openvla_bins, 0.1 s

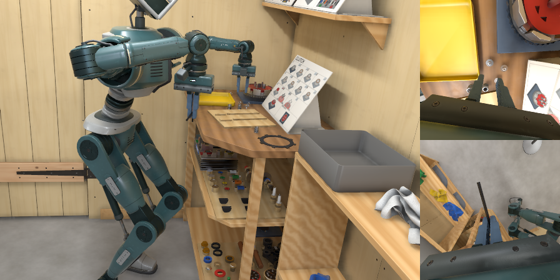R -53 -78 1228, -8 93 35, -98 -13 13, 4. L 158 -247 2015, -7 93 36, 98 12 -13, 28. Base. Camera 1388, 7 -93 -35

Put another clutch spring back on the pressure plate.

128 128 128 128 128 128 1 117 136 119 125 148 135 64 128 128 128
